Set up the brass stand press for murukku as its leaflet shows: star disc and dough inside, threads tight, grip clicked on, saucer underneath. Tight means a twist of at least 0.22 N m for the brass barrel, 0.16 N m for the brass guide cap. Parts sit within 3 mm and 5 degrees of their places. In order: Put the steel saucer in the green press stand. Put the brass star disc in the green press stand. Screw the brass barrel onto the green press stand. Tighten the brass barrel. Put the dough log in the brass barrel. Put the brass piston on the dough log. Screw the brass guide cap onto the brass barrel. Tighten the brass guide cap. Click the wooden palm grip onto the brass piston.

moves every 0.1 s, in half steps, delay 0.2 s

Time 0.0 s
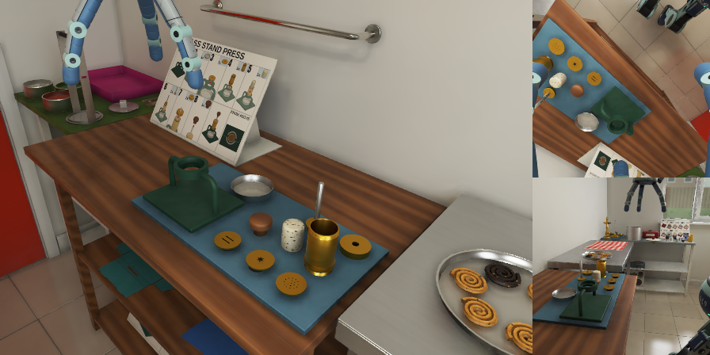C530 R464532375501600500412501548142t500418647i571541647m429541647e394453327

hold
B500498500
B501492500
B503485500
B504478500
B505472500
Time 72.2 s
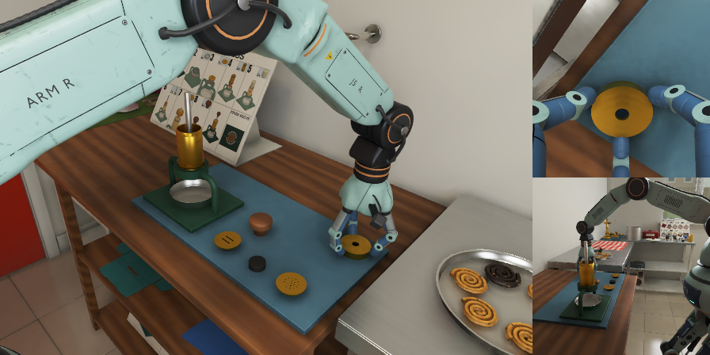C530 R550618400500600500414500551057t500465647i532519647m468518647e488511361

R500478500m512493496
R499454502502498501500
R493426503502496501500
R484406507500492500500
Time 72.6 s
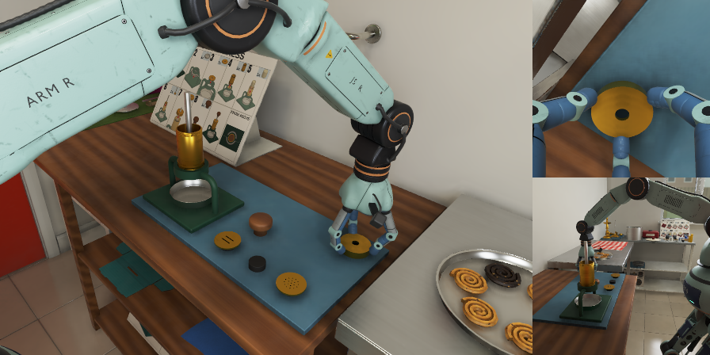C530 R550617400500600500414500551054t500466646i531518646m469518646e488510360

R466402517500482500500
R450412523500474500500
R436422531500468500500
R425436533499462502500
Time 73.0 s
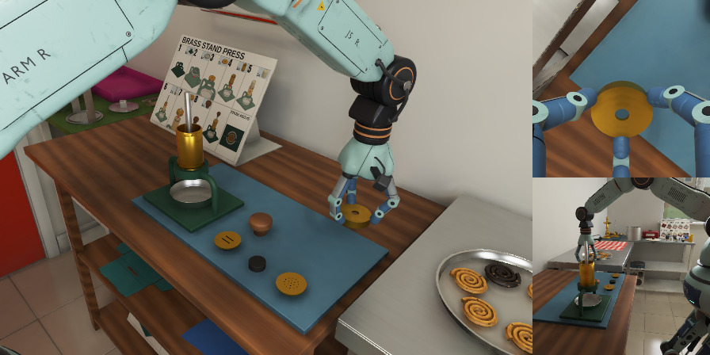C530 R546599402500600501411500545054t500466646i531518646m469518646e482498358

R420442537499458502500
R417446538500458500500
R415446539500456500500
R415446539499456502500
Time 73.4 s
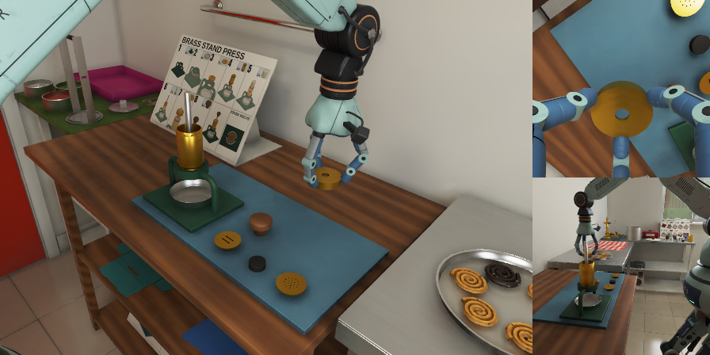C530 R530583409500600500402500518054t500466646i531518646m469518646e470485358

R416448537499456502500
R417446538501456503500
R415446539501458503500
R416448540500458500500
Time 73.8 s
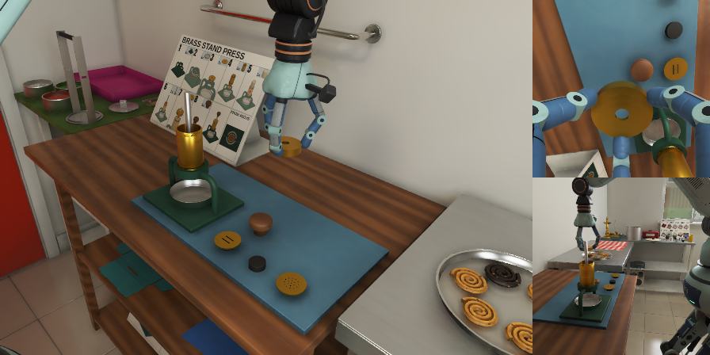C530 R512572417501600500401501485054t500466646i531518646m469518646e458477358

R416448540500456500500
R415446539501456503500
R416446537501458503500
R418450536500458500500
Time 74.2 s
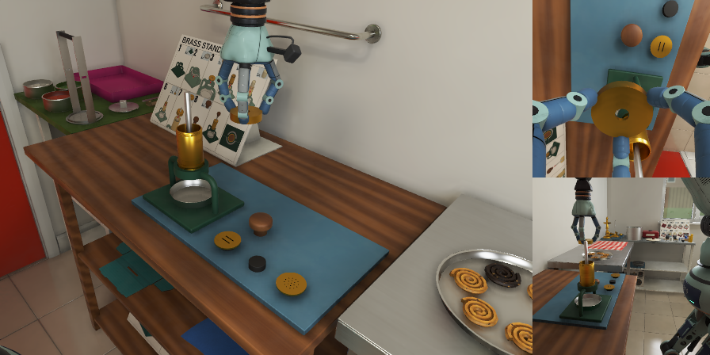C530 R493561425501600500411501454054t500466646i531518646m469518646e448471357

R417458538500458500500
R421472536501460503500
R444496526501472503500
R470518514500486500500
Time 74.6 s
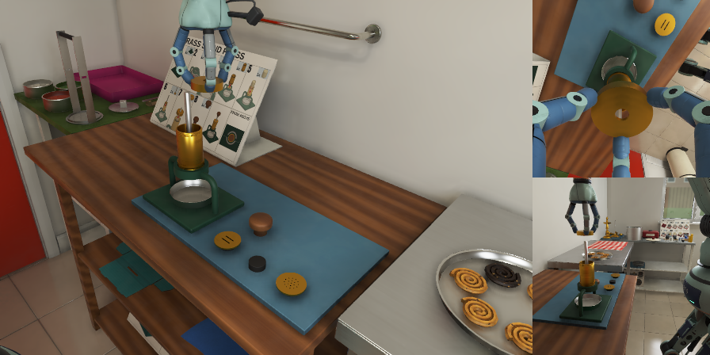C530 R474550433501600500431500427054t500466646i531518646m469518646e440468356

R491518504500494500500i488492496m512492496
R497506501
hold
hold
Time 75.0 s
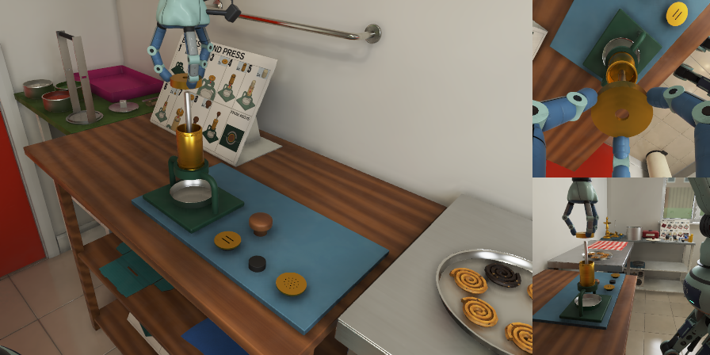C530 R466551437500600500442500418054t500466646i531518646m469518646e438469358

R503516499
R503532499
R502544501
R500548500
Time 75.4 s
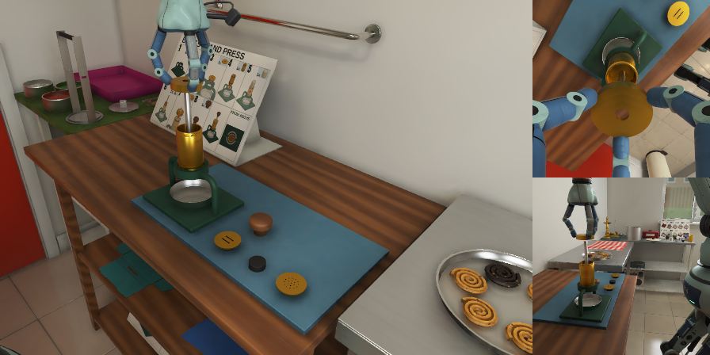C530 R466555437500600500442500418054t500466646i531518646m469517646e438469359

R498550499
R498550499
R500550500
R500546500
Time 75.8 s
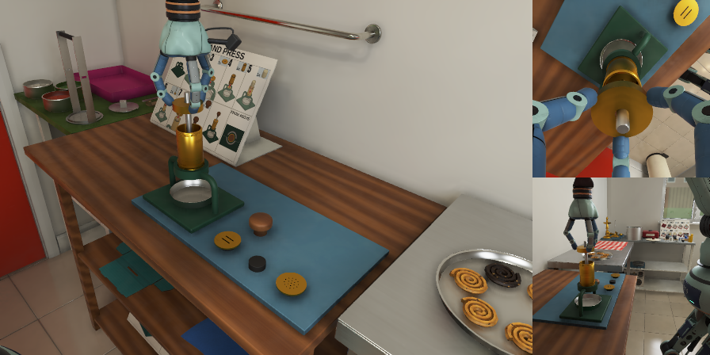C530 R466565437500600500442500418054t500466646i531518646m469517646e439471361

R501536498
R501526498
R500512500
hold
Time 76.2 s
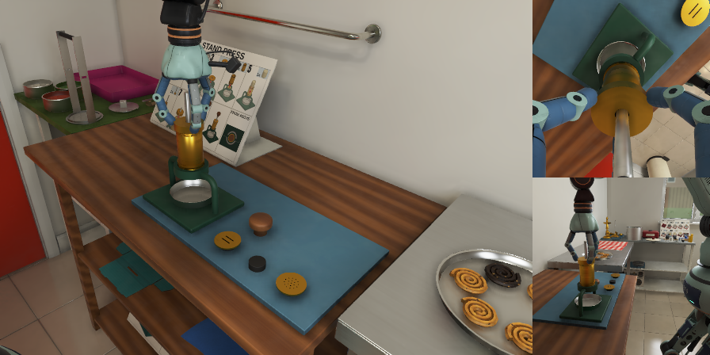C530 R466574437500600500442500418054t500466646i531518646m469517646e440473364

hold
R500502500500516500500
R498502499500534500500
R500502500499558502500
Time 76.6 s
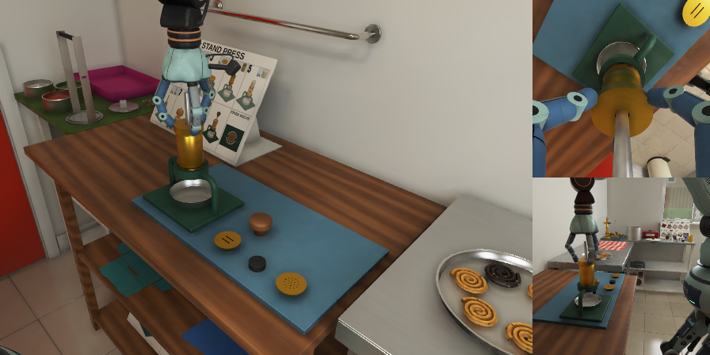C530 R466575437500600500441500419054t500466646i531518646m469518646e440474364

R500502500499578502500
R500502500499594502500
R500502500497606501500i487494496m511491496
R500502500497608501500
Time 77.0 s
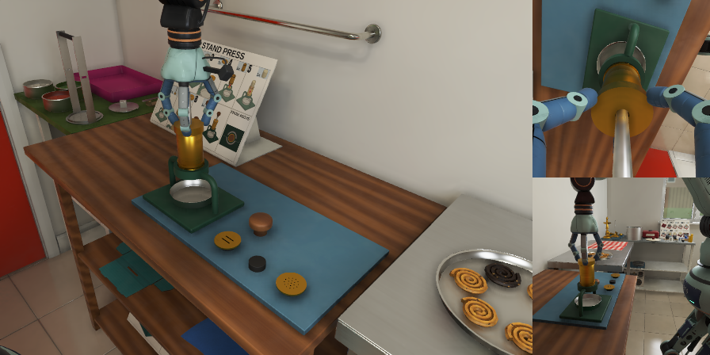C530 R466575437500600501410500456054t500466646i531517646m470518646e440474364

R498502499500608500500
R499502502500610500500
R499502502499608502500
R499502502499608502500
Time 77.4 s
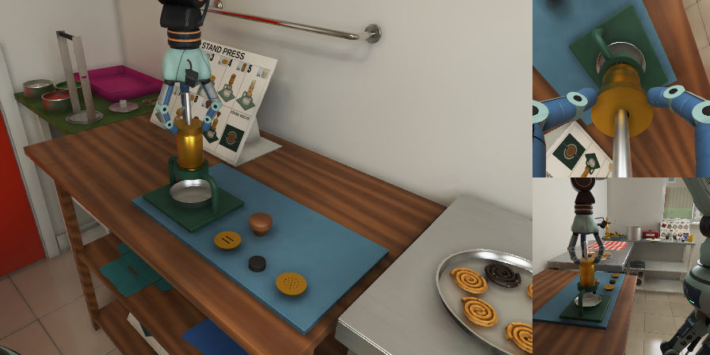C530 R466575437500600501406500534054t500466646i531518646m469517646e440473364

R499502502499608502500
R499502502500608500500
R499502502500610500500
R499502502499608502500
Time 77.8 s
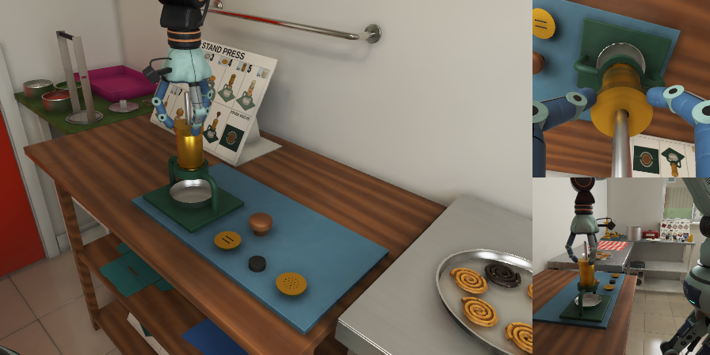C530 R466575437500600500460500592054t500466646i531518646m469517646e440474364

R501502503499606502500
R502500501500608500500
R502500501500608500500
R502502501500608500500
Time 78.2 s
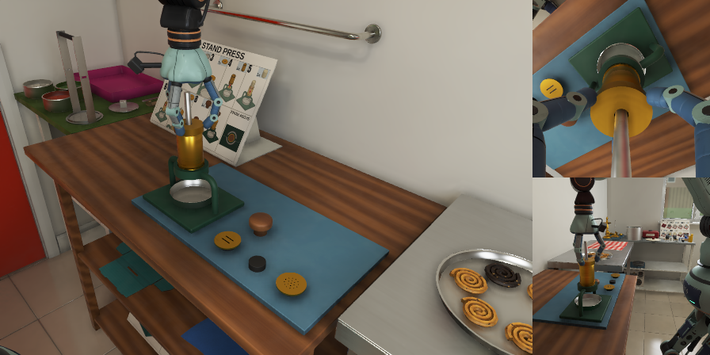C530 R466575437500600500539500592054t500465647i531518646m469517646e440474364

R502500501500606500500
R500500500500606500500
R502500501498608499500
R502500501498608499500
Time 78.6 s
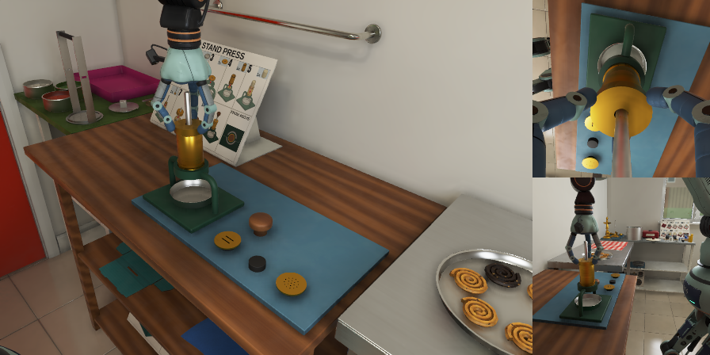C530 R466575437500600500594500534054t500465647i531517646m469517646e440474364

R500500500500606500500
R500500500500606500500
R500500500500608500500
R500500500498608499500
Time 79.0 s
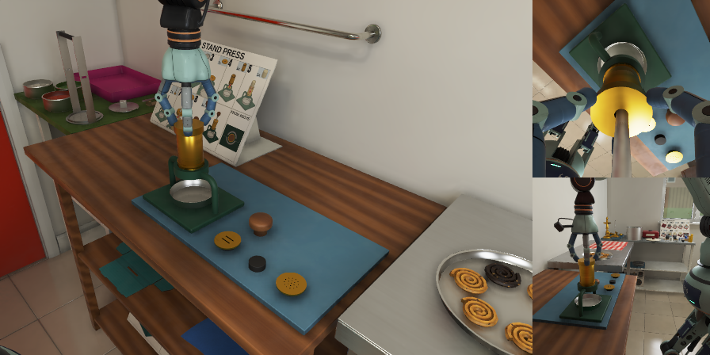C530 R466575437500600500585501447054t500465647i530518646m469516646e440474364

R500500500498606499500
R500500500498604499500
R500500500500598500500
R500500500500562500500
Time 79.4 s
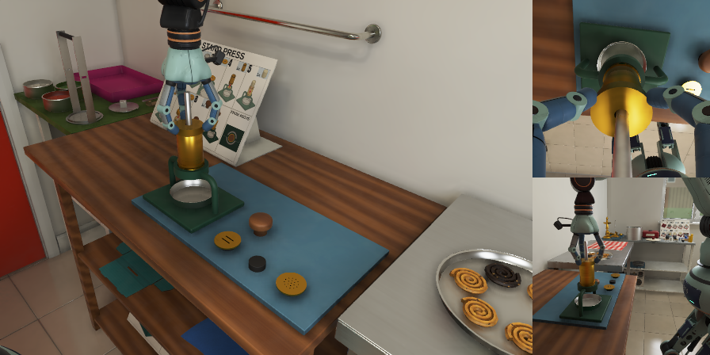C530 R466575437500600500520500402054t500466647i530518646m469517646e440474364

R500500500500522500500
hold
hold
R500500500497496501500t500508498i491495498m509495498
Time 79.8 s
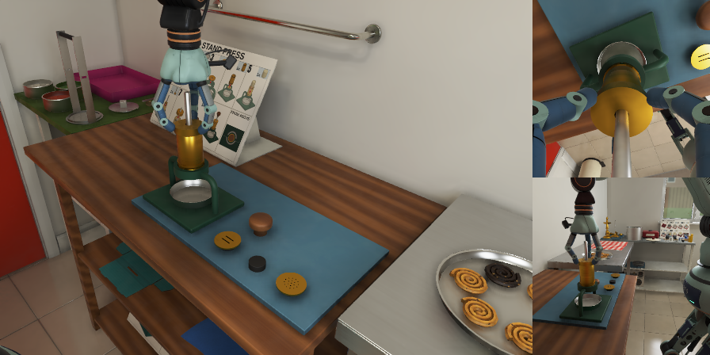C530 R466575437500600501492501400054t500466647i530518646m469517646e440473364

R500500500497494501500t500503499i497498499m503498499
R500502500500492500500t500499500i501500500m499501500
R500502500500486500500t500497500i503501500m498501500
R500500500500452500500t500495500i504502500m497502500
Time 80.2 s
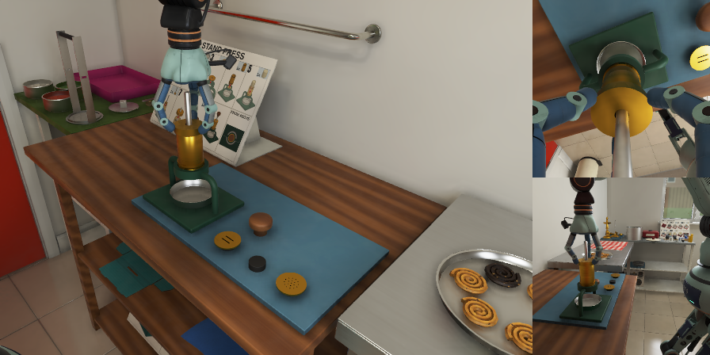C530 R466575437500600500495500400055t500465647i531519646m468517646e440474364

R500500500500416500500m497502500
R500500500502402501500i502501500
R500500500502398501500t500498500m499501500
R500500500500398500500t500499500m500501500
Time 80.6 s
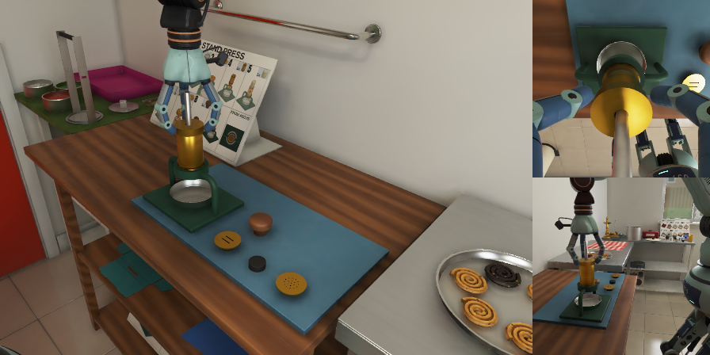C530 R466575437500600500538500408063t500460647i534520646m465519646e440474364

R500500500500400500500i501500500
R500500500502400501500
R500500500502400501500
R500500500500398500500
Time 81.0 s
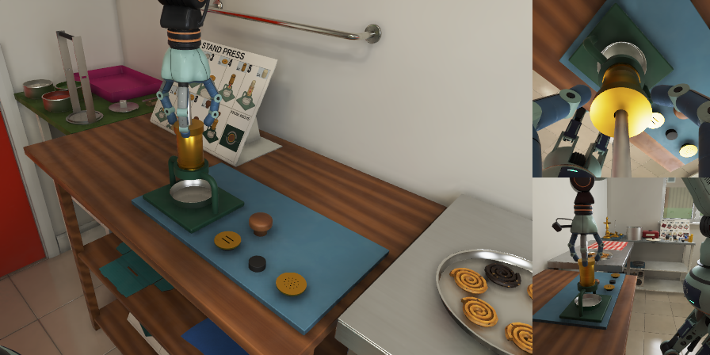C530 R466575437500600500592500460065t500459647i535520646m465520646e440474364

R500500500500398500500
R500500500502400501500
R500500500502400501500
R500500500500398500500
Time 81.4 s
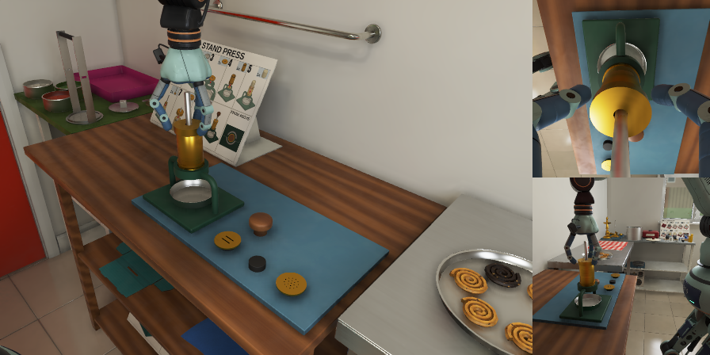C530 R466575437500600500594500535065t500459647i535520646m465520646e440474364

R500500500500398500500
R500500500502398501500
R500500500502398501500
R500500500500400500500
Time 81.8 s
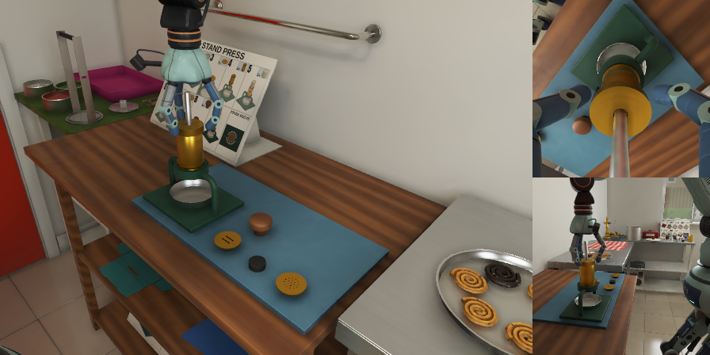C530 R466575437500600500542500591065t500459647i535520646m465520646e440474364

R500500500501400498500
R500500500501398498500
R500500500500398500500
R500500500500398500500
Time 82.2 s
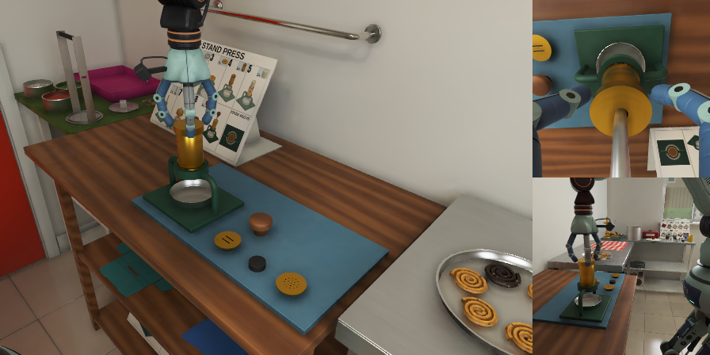C530 R466575437500600500459500591065t500459647i535520646m465520646e440474364

R500500500502400501500
R500500500502400501500
R500500500500406500500
R500500500500442500500
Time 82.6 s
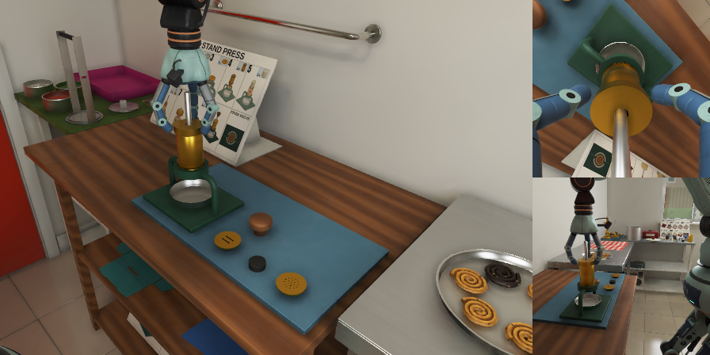C530 R466575437499600500407499536065t500459647i535520646m465520646e440474364

hold
hold
R500500500500500500500
hold
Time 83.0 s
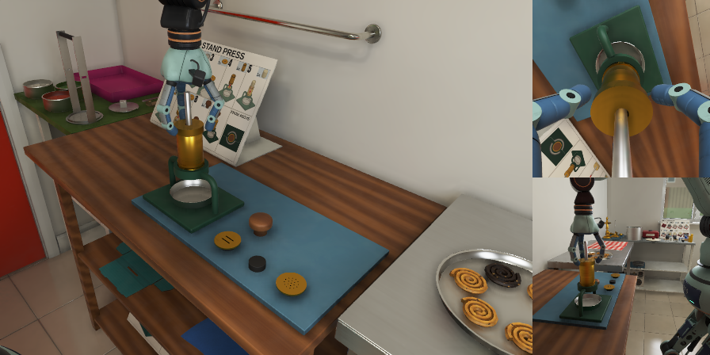C530 R466575437499600500401499511065t500459647i535520646m465520646e440474364

hold
R500504500500504500500t500505500i496498500m504498500
R500508500500506500500
Rt500505500m504498500
R500502500500508500500t500505500i496498500m504498500
R500500500500544500500t500499500i500500501m504498500
